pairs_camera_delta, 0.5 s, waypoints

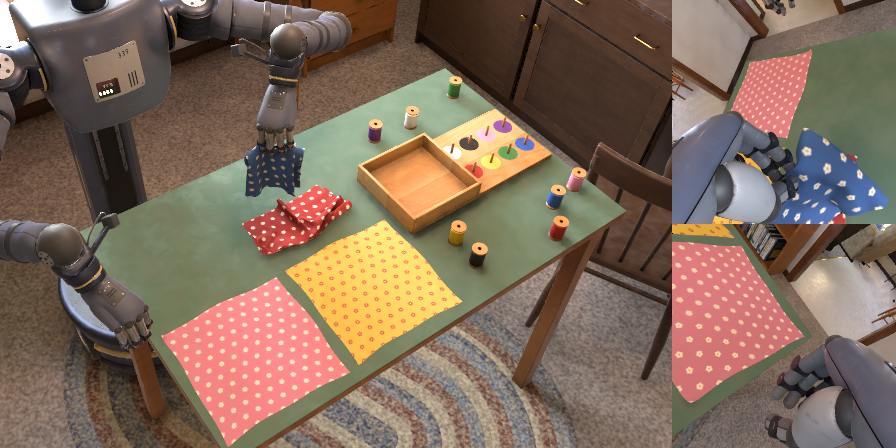R -373 194 1387, -5 66 75, 88 39 -28, 12, tips 15 33 124, 21 60 126, 4 60 126, -13 61 121, -28 63 110. L -140 -169 1605, -3 63 78, 22 -76 62, 0, tips 17 -46 121, 22 -59 126, 4 -57 125, -13 -51 122, -28 -54 109. Base. Camera 1310, 4 -66 -75

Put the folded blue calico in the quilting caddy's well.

R: position x=+0 y=+0 z=+0 grip=+1 thumb thumb_x=+0 thumb_y=+0 thumb_z=+0 index index_x=+0 index_y=+0 index_z=+0 middle middle_x=+0 middle_y=+0 middle_z=+0 ring ring_x=+0 ring_y=+0 ring_z=+0 little little_x=+0 little_y=+0 little_z=+0 | L: position x=+165 y=-79 z=+72 rotation rx=+1.6 ry=-15.7 rz=-17.9 thumb thumb_x=+1 thumb_y=-20 thumb_z=-10 index index_x=-2 index_y=+19 index_z=-8 middle middle_x=+0 middle_y=+8 middle_z=-3 ring ring_x=+0 ring_y=-1 ring_z=+0 little little_x=+0 little_y=+0 little_z=+0 | base forward=+0 left=+0 turn_left=+0.0
